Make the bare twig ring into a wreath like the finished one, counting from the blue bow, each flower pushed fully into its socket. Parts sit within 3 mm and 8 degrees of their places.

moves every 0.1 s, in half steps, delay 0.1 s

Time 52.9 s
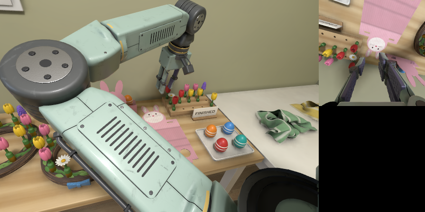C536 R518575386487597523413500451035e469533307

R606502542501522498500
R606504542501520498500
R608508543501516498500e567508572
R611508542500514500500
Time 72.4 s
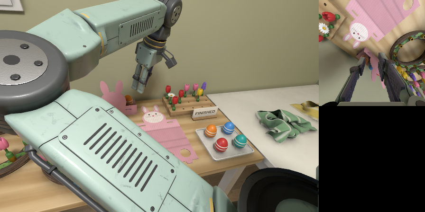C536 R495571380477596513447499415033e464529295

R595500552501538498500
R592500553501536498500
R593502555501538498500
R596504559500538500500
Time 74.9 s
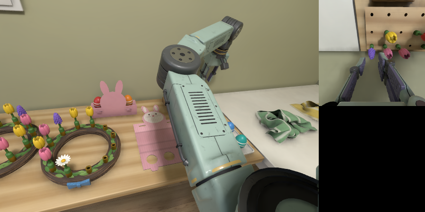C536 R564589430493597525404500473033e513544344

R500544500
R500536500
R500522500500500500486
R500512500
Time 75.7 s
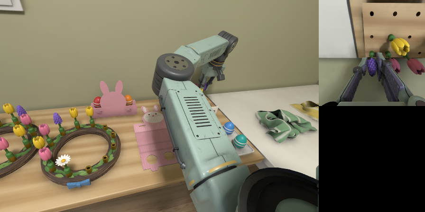C536 R564598430493597525404500473022e512548345

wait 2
R500484500
R500462500
R496436498
R490418493
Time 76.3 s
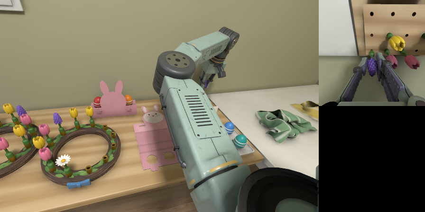C536 R564591430493597525404500473022e513544344

R474406480
R457404470500498500500
R436418457500496500500
R426432447499494502500e434468458
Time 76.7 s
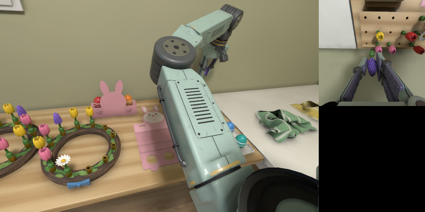C536 R556572424493596526404501472022e507535339

R416450440497490501500
R412462438498488499500
R407474436498484499500
R403480434497482501500
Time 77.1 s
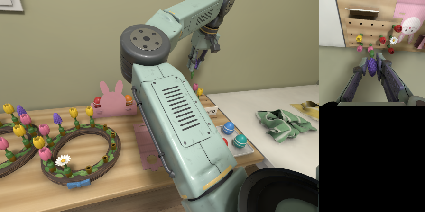C536 R538563411491596525407501464022e490530327

R405488435497480501500
R402494433498478499500
R402498433498476499500
R399500434498476499500
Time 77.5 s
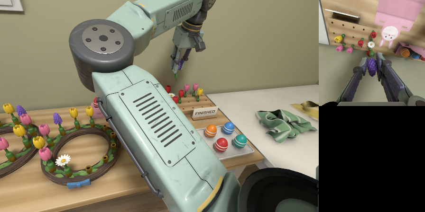C536 R515561395487596523414501448022e475528313

R401504435497476501500
R402506436497476501500
R402510436500478500500
R404512437500480500500
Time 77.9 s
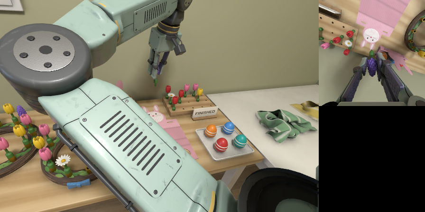C536 R495563382483596521424501435022e464529296

R400516437498480499500
R405520439497482501500
R403528438499484502500
R407536440500486500500
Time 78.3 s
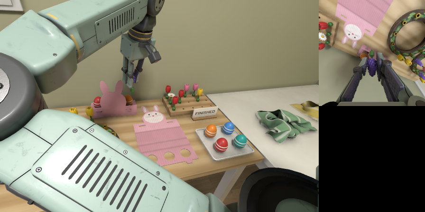C536 R477566371481597518431500427022e456533279

R410550444500490500500
R419560451498494499500
R442566464
R462564477499498502500
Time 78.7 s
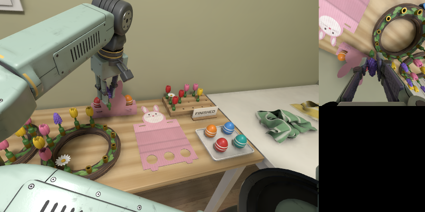C536 R460580360481597517435500424022e451541265

R479558487e489534481
R491542496e492528494
R498524499
hold
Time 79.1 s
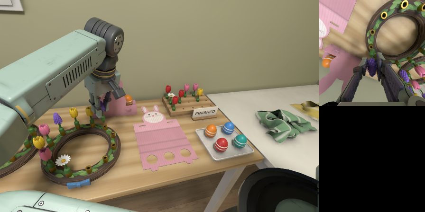C536 R458588359480597516436500423022e449547262

hold
hold
R500506500
R500516500
R500524500
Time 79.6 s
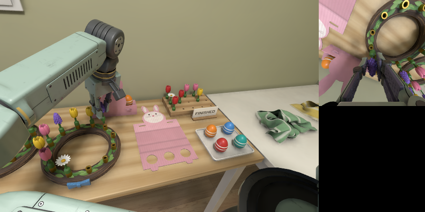C536 R458588359480597516436500423022e449547262

R500524500
R500522500
R500522500
R500518500
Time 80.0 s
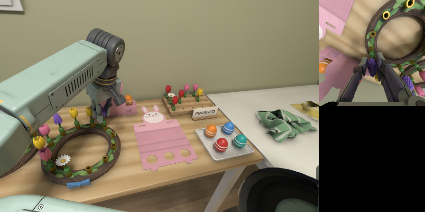C536 R458594359480597517436500423022e449550262

R500514500
hold
hold
R500504500501500498510
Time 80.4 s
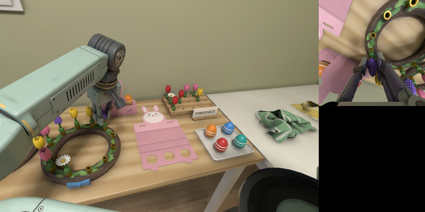C536 R458595359480596517436500423022e449550262

R500504500500500500509
R500502500
R500496500
R500492500
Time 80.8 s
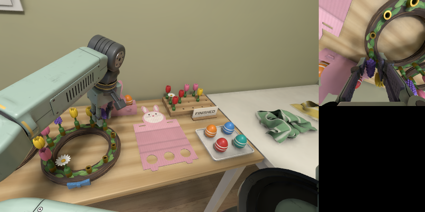C536 R458595359480596517436500423031e449550262

R500490500
R502474501
R502454501500500500510
R506430505
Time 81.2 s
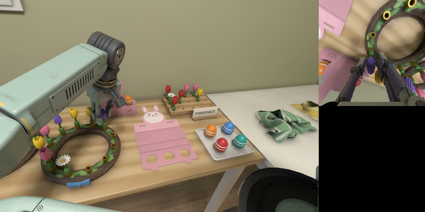C536 R458590359480596517436500423031e449547262

R517414511
R543420526500506500500
R569442541500510500500
R588472553498518499500
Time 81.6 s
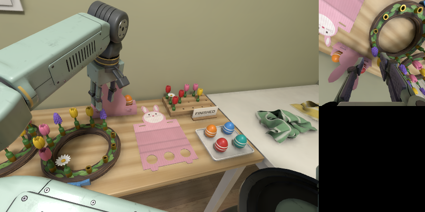C536 R464575362480596518434500425041e452539270

R593492560500524500500
R596500563500530500500
R595500565500534500500
R594502567501536498500
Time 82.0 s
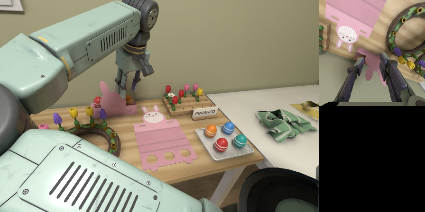C536 R486573377484597520419499441041e457536286

R592504566501536498500
R592506571501536498500
R588510571502532501500
R586516570502526501500
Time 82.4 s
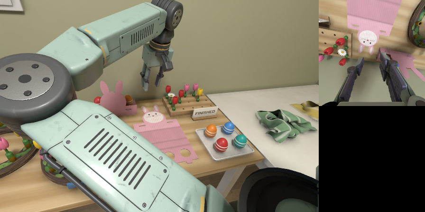C536 R503574389490597523408500460041e464537303

R581522567502520501500
R569530559501512498500
R549534545501506498500
R529534528
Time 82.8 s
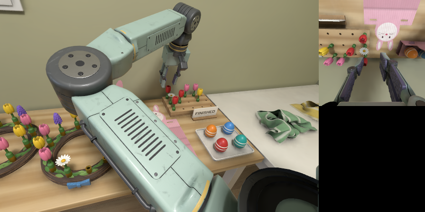C536 R519579402493597524404500472041e472539316

R515530514
R504520504
hold
hold
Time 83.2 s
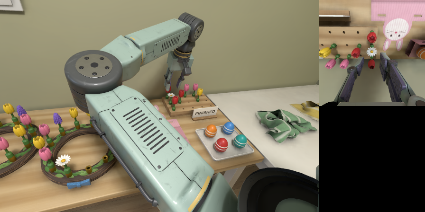C536 R522584405493597525404500473041e473541318

R500498500
hold
hold
R500510500
R500520500
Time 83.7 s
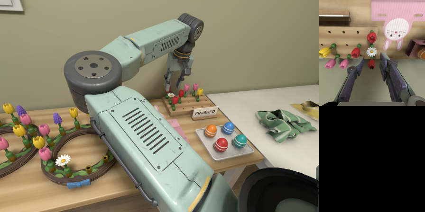C536 R522585405493597525404500472041e473541318

R499534502e494522504
R500540500
R500542500
R500536500
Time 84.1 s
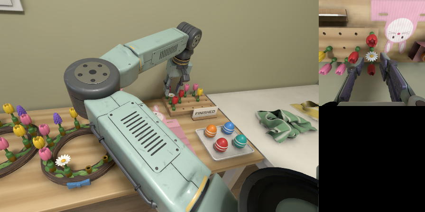C536 R521593405493597525404500472041e472546319

R500526500
R500518500500502500489
R500510500
R500504500500500500500
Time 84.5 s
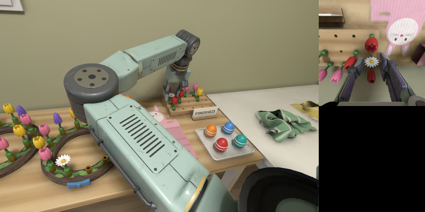C536 R521597405493597525404500473034e471548319

hold
hold
R500486500
R499466497500500500497
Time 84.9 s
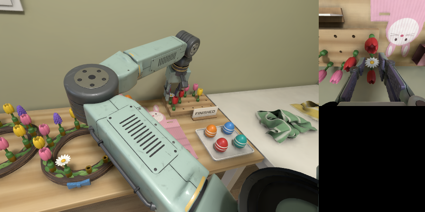C536 R521596405493597525404500473033e471547319

R496442491
R488430483
R470440458500494500500
R449456432500488500500
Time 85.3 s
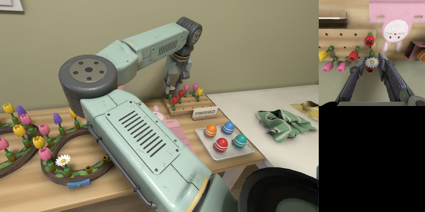C536 R519583401493597525404500472033e470541314

R438478413500480500500
R437494411498474499500
R438502413498468499500
R439502416498464499500
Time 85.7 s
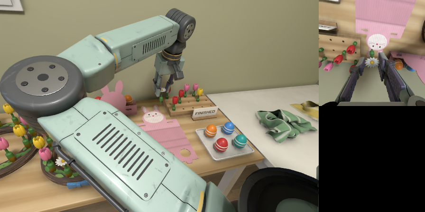C536 R506581383489596524411501455033e460539297

R446500424497462501500e474496431
R449500428497462501500
R453502434500462500500
R453502434500462500500
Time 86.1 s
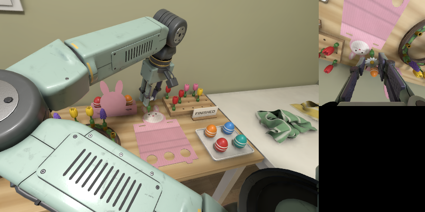C536 R495581368483596520426501433033e455538282

R454502435498462499500
R454500435497462501500
R454500435497462501500
R454500435498464499500
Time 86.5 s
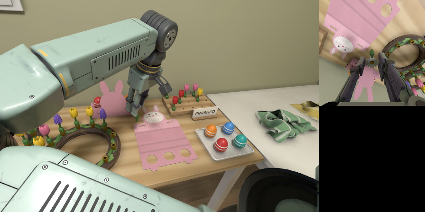C536 R486581354478597514447500415033e453536269

R451502433500464500500
R449504428500464500500
R444504420500462500500
R443504418498464499500
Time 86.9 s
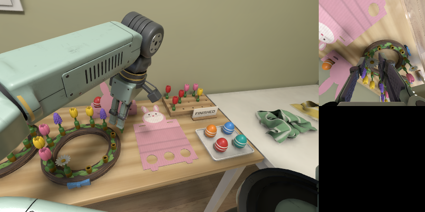C536 R475581339475597508471501404033e453537252

R442506415497470501500
R441508417497476501500
R449510428500484500500
R458512441500490500500
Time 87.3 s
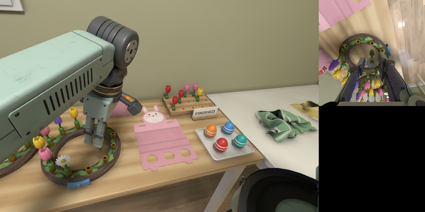C536 R462583320475597504489501401033e456540234

R472514462
R483516476497498501500e512498472
R492512489e509490487
hold
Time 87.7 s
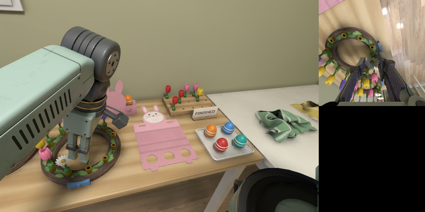C536 R459586315474597502491500400033e458541227

hold
R500506500
R500514500
R500522500
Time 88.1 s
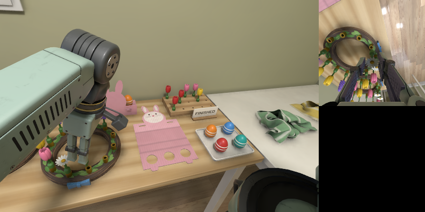C536 R459588316474597502491500400033e458542226

R500526500
R500524500
R501522498
R500518500
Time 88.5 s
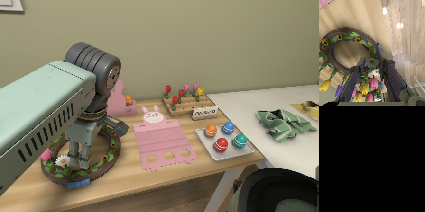C536 R459592316474597502491500400033e457544226

R498514499
hold
R501506498500500500497
hold
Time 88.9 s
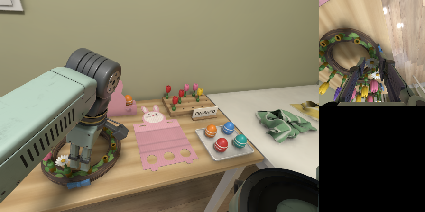C536 R459593316474596503491500400032e457545226

hold
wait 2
R500504500499500497509
R500502500
R498500499
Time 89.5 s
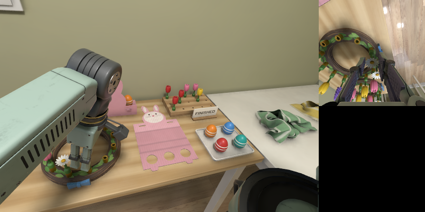C536 R459594316474597503491500400034e457545226

R500496500
R500494500
R500492500
R500474500
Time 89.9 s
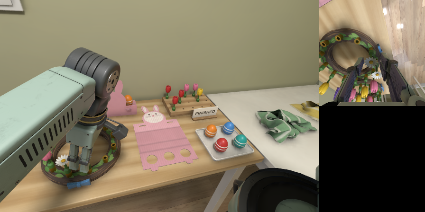C536 R459593315475597502491500400042e457545226

R504456504
R520454528
R540464554499504502493
R558478576499510502500
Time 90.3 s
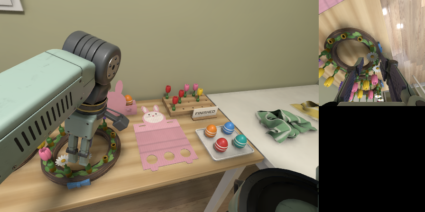C536 R463584321474597502490500401042e457539233

R566488587500516500500
R571494591501522498500
R570498593501526498500
R571498591502530501500
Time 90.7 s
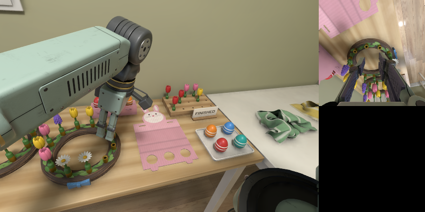C536 R475582337475597505478499402035e454533254

R572498594502534501500
R569498590500538500500
R567500589501540498500
R564500583503540499500
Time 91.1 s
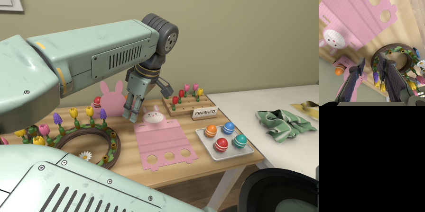C536 R491582359477597512452499413035e456532276

R563500580503540499500
R563500580502538501500
R562502582500538500500
R562502582501540498500
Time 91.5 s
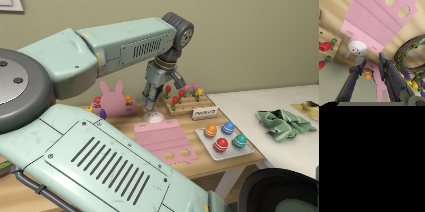C536 R503582373481597517432499427035e461533294

R564500586503540499500
R564500586502538501500
R570500589502536501500
R572502592503534499500
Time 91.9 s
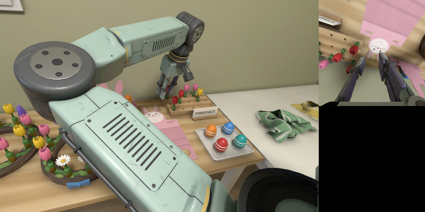C536 R516582391486597521414499449035e470535311

R572502594503532499500
R567504589500526500500
R568504588500520500500
R558504576503512499500
